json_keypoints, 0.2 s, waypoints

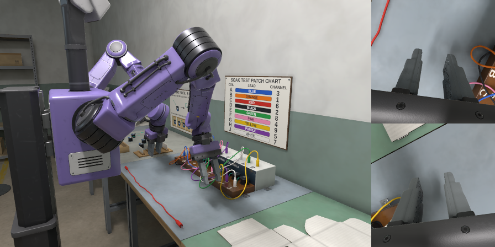R 416 -214 108, 5 -36 -93, -97 20 -13, 32. L 358 171 108, 2 36 -93, 96 26 12, 32. Base. Camera -32 -890 462, 45 87 -20, 89 -46 -1
{"right": {"points": [409.5, -170.9, 220.2, 441.1, -219.5, 111.9, 390.2, -209.1, 105.0]}, "left": {"points": [355.4, 128.5, 220.2, 382.7, 178.0, 111.2, 333.0, 164.3, 104.9]}, "base": [0.0, 0.0, 0.000]}

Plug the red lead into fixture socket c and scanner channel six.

{"right": {"points": [353.7, -160.3, 194.6, 382.4, -228.9, 96.9, 330.6, -223.1, 91.6]}, "left": {"points": [317.3, 154.7, 195.8, 340.3, 224.2, 97.2, 289.4, 214.8, 92.4]}}
